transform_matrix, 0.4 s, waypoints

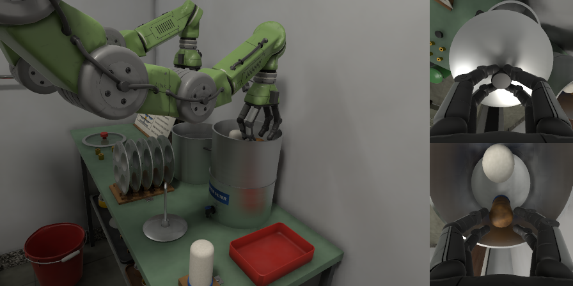R 631 -40 1055, 0 0 -100, 100 -1 0, 43, tips 18 -29 147, 18 30 147, -18 30 147, -18 -30 146. L 578 290 1112, 0 0 -100, 50 -87 0, 6, tips 19 10 145, 18 -12 145, -18 -12 145, -18 13 145. Base. Camera 96 -605 1319, 53 77 -36, 83 -55 6
right matrix: 0.011 1.000 -0.003 0.631 1.000 -0.011 -0.001 -0.040 -0.001 -0.003 -1.000 1.055; gripper: 0.043; thumb: 0.018 -0.029 0.147; index: 0.018 0.030 0.147; middle: -0.018 0.030 0.147; ring: -0.018 -0.030 0.146
left matrix: 0.865 0.501 -0.002 0.578 0.501 -0.865 -0.001 0.290 -0.003 0.000 -1.000 1.112; gripper: 0.006; thumb: 0.019 0.010 0.145; index: 0.018 -0.012 0.145; middle: -0.018 -0.012 0.145; ring: -0.018 0.013 0.145
base: 0.000 0.000 0.000

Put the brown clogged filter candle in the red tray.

right matrix: 0.639 0.770 -0.001 0.631 0.770 -0.639 0.000 -0.041 -0.001 0.000 -1.000 1.045; ring: -0.018 -0.030 0.147
left matrix: 0.865 0.501 -0.002 0.578 0.501 -0.865 -0.001 0.290 -0.002 0.000 -1.000 1.113; gripper: 0.000; thumb: 0.015 -0.013 0.132; index: 0.027 0.023 0.123; middle: -0.010 0.025 0.120; ring: -0.010 -0.024 0.119
